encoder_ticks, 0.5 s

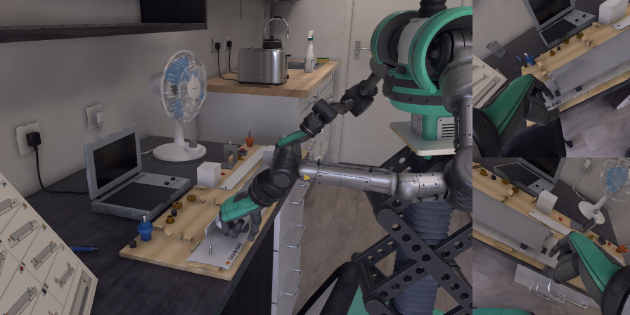R joints 23 42 -58 128 3 -81 84, 388 -77 52, 5 20 -98, 97 -24 0, 13, tips 15 27 124, 15 66 125, 6 44 74, -10 40 66, -22 39 59. L joints 8 49 -5 97 64 -57 -6, 490 336 51, -6 -19 -98, -97 25 1, 12, tips 15 -27 125, 16 -65 125, 6 -44 74, -10 -41 66, -22 -39 60. Torso joints 267. Base. Camera 423 1130 511, 10 -94 -33, -99 -10 0
2314,2526,1393,3501,2078,1129,3007,13,15,27,124,15,66,125,6,44,74,-10,40,66,-22,39,59,2139,2607,1987,3148,2779,1395,1983,12,15,-27,125,16,-65,125,6,-44,74,-10,-41,66,-22,-39,60,267,0,0,2048

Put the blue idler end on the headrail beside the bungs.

2335,2542,1402,3534,2109,1100,3005,13,15,27,124,15,66,125,6,44,74,-10,40,66,-21,39,59,2146,2630,2006,3174,2795,1364,2003,12,15,-27,125,15,-66,125,6,-44,75,-10,-40,65,-21,-39,60,267,0,0,2048
